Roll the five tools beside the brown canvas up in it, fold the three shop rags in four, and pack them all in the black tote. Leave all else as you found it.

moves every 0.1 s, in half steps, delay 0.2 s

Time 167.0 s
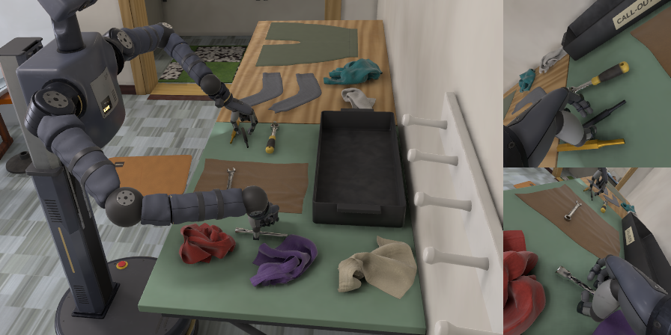C533 R493749548500600500520500598012t517528607i517566608m506544574r490540566l479540559e417688504 L481746688500600500401500485024t515472624i523434625m506433625r490460566l479461559e408669744

R500508500 L500506500
hold
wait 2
Rt500505500i500495500 Lt500496500i500504500m500504500
L500500500
Ri501495500 Li500504500m500504500
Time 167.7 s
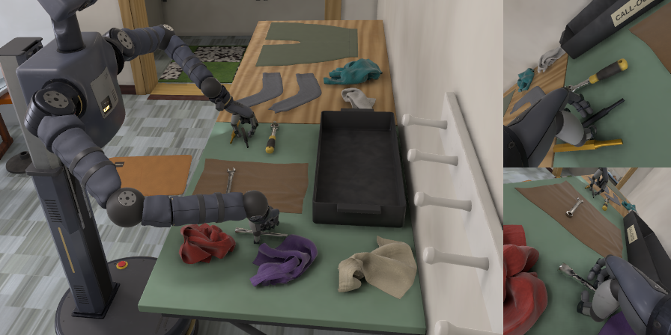C533 R493752548500600500520500598012t517528607i517566608m506544574r490540566l479540559e417689505 L481748688500600501401500485024t515472624i523434625m506433625r490460566l479461559e408671743

Ri501495500 Lt500497500i500504500m500504500
Rt500501500i501495500 Li500504500m500504500
Rt500502500i500495500 Lt499498500i500504500m500504500
Rt500503500i500495500 Lt499497500i500505500m500504500
Rt500501499i500498499 Li500501500m500504500
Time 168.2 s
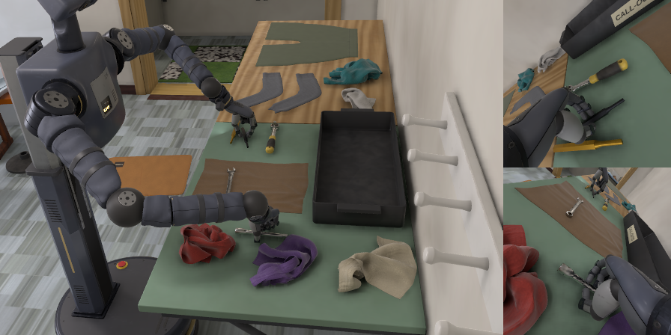C533 R493752548500600500520500598003t517533607i519558608m506544574r490540566l479540559e417689505 L481748688500600501401500485012t516467624i524440625m506440625r490460566l479461559e408671743

Rt501504497i501496497m500500498r500500498l500500498 Lt500502500i500499500m500502500
Rt501507495i501494495m500500497r500500497 Lt501495499i500503499m500501499r500500499
Rm500500497l501500497 Lt501492498i499504499m500502499r500500497l500499498
Rt501508497i502492497m500500497r500500497 Li499504499m500502499l500500498
Rm500500497r500500497l501500498 Li499504499m500503499r500500497l500500497
